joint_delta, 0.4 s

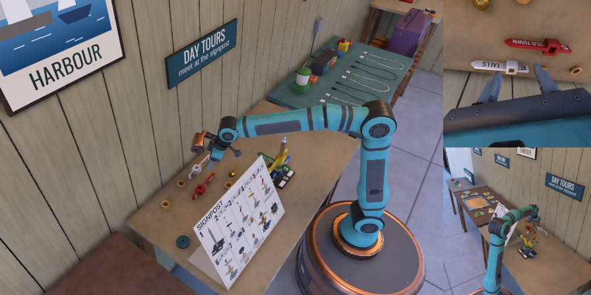R joints -30 10 97 -1 53 3, 724 374 111, 30 15 -94, -46 89 -1, 59. Base. Camera 78 1174 1203, 43 -58 -70, -79 -61 2

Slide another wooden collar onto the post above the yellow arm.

R508559469691395138500
